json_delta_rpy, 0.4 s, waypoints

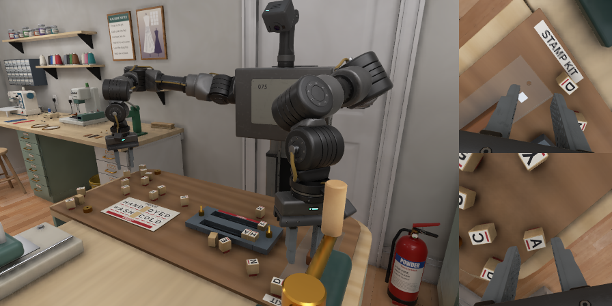R 390 -532 62, 0 0 -100, 79 -61 -1, 36. L 697 203 88, 5 -2 -100, 53 -85 4, 36. Base. Camera 1159 269 433, -86 -40 -30, -41 91 -2

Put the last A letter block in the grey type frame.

{"right": {"position": {"x": 1.2, "y": 0.0, "z": -19.9}, "rotation": {"roll": -0.5, "pitch": -0.1, "yaw": 1.8}}, "left": {"position": {"x": 0.2, "y": 0.4, "z": -0.1}}}
